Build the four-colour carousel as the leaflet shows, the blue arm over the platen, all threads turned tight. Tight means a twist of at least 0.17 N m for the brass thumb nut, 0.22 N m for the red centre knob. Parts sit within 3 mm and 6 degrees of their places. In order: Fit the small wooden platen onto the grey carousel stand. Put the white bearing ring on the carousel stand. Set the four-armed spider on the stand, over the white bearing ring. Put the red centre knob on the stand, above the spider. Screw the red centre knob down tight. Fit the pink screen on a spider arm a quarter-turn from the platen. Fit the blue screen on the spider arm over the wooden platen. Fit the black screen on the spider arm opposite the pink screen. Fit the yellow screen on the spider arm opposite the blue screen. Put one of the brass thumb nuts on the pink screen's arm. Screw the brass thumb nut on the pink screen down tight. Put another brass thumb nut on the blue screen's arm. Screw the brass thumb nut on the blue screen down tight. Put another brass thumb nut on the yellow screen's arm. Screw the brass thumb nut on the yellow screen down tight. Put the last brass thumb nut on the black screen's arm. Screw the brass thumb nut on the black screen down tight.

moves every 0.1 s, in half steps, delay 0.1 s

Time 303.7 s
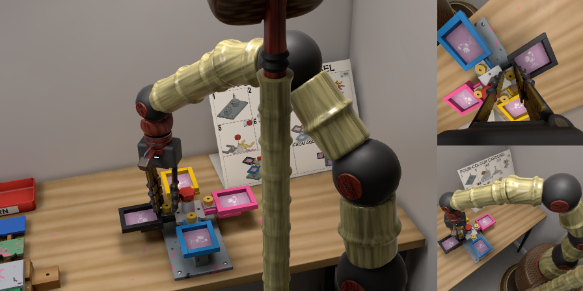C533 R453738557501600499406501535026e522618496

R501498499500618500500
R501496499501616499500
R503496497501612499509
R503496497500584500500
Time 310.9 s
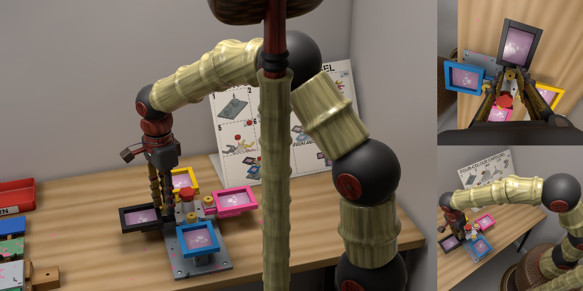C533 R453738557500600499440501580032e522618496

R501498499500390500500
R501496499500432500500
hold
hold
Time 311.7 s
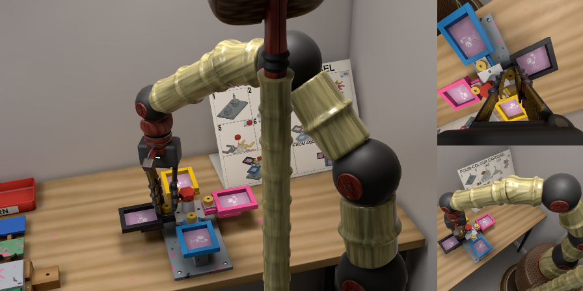C533 R453738557501600500402501518023e522618496

hold
R501496499501550501500
R500496497501600501500
R500496497500616500500
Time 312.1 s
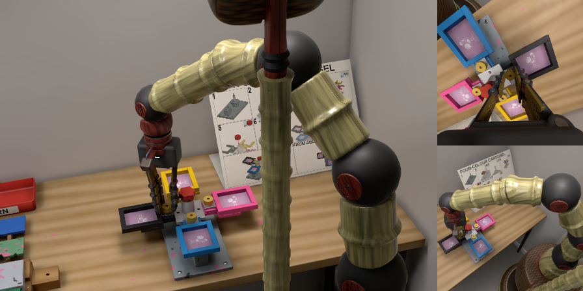C533 R453738557501600499405501532023e522618496

R500496497500616500500
R501496499500618500500
R501496499500612500510
R501496499500584500509
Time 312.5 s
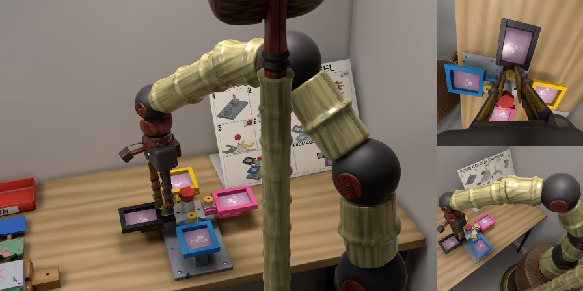C533 R453738557501600499465501594023e522618497

R501496499500556500500
R501496499500542500500
R501496499500538500500
R503496497500538500500
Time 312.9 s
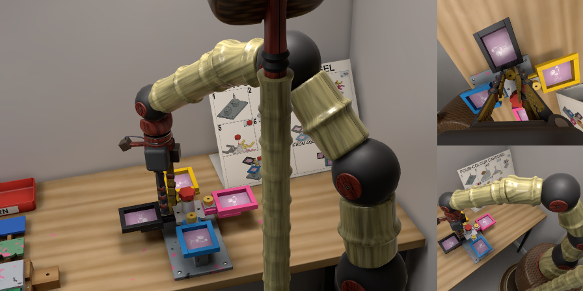C533 R453738557501600499515501599025e522618497

R503496497500528500500
R503496497500472500500
R501496499501414501500
R501496499501388501500
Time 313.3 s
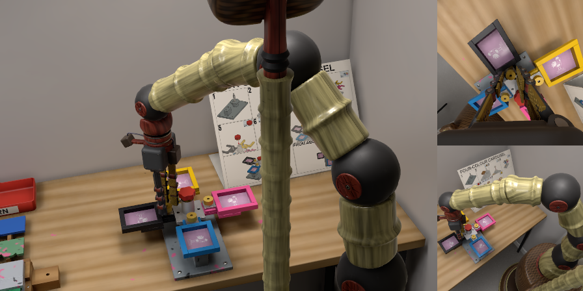C533 R453738557501600498523501597032e522618497

R504496499500382500500
R504496499500382500500
R503498497499382501486
R503498497499382501500
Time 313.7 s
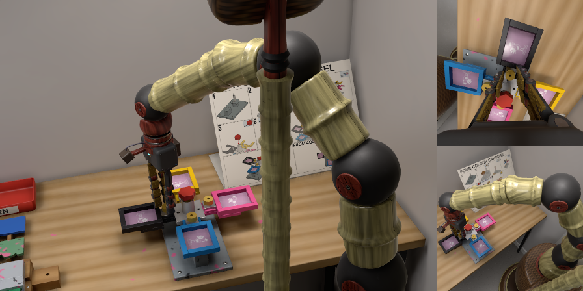C533 R453738557501600499440501580032e522618496

R504496499500400500500
R501496499500482500500
R501496499500570500500
R501496499500610500500
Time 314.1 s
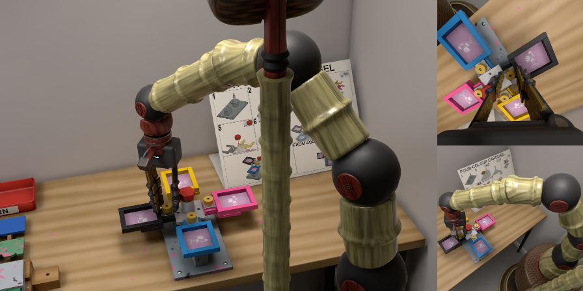C533 R453738557501600499406501535030e522618497

R501496499501616499500
R501496499501616499500
R503496497500612500508
R503496497500586500500
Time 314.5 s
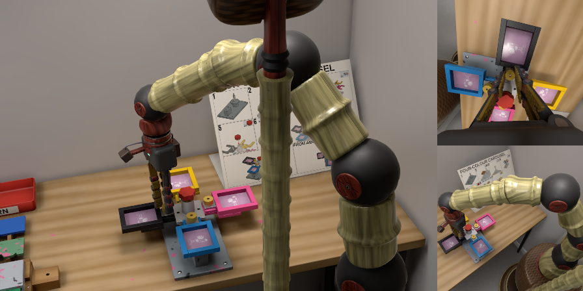C533 R453738557501600499464502593024e522618497

R503496497500556500500
R503496497501542499500
R500496497501538499500
R501496499500538500500
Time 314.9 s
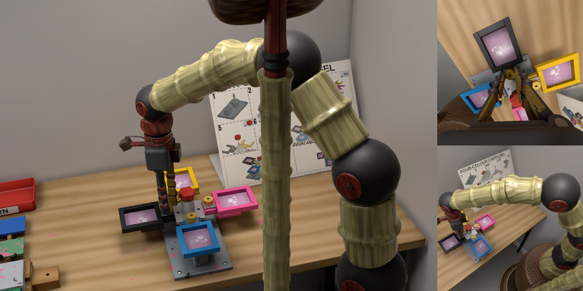C533 R453738557501600499515501599024e522618497

R503496500500528500500
R504496499500472500500
R503496497500414503500
R501496496500388503500
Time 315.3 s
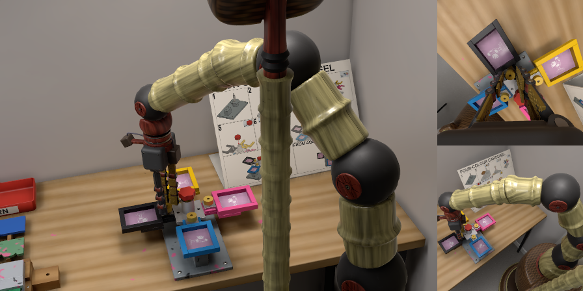C533 R453738557501600499523501597032e522618497

R503496497500382500500
R501498499500382500500
R501498499499382501486
R504496499500382503500
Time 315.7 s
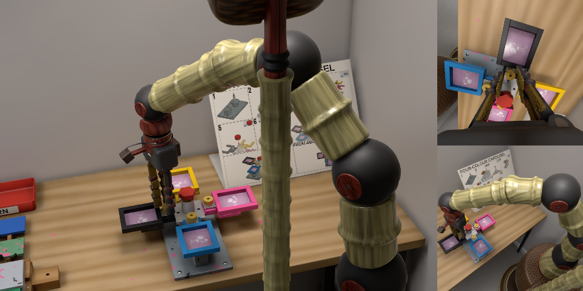C533 R453738557501600499440501580032e522618497

R504496499501400501500
R503496497500482500500
R501496499499570499500
R501496499500610500500
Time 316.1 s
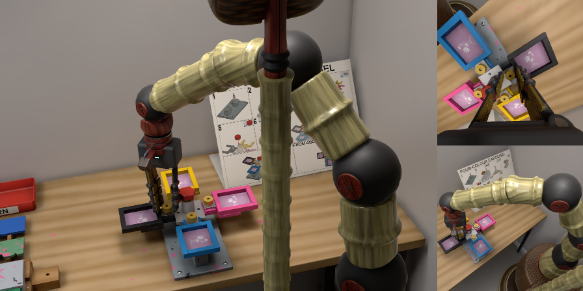C533 R453738557500600499406501535029e522618496

R501496499501610499500
R501496499501584499500
R501496499500556500494
R503496497500542500500
